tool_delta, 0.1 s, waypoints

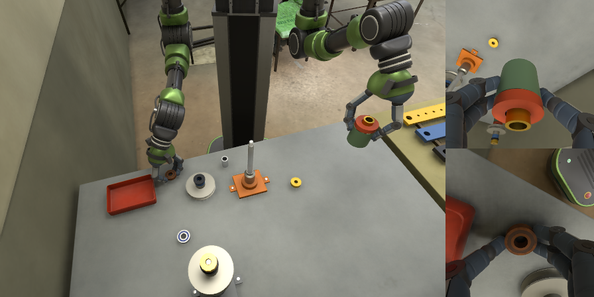R -224 758 494, 5 100 -4, 68 0 73, 30, tips 0 -24 145, 12 24 146, -12 22 146. L 318 494 435, -26 93 -28, 74 0 -68, 40, tips 0 29 145, 12 -29 146, -12 -28 146. Base. Camera 776, -4 78 62, 100 6 0

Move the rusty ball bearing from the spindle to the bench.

R500500501500500500504t500498500i500503500m500503500 L500500499500500500485t500466486i500530489m500528489 B500500500
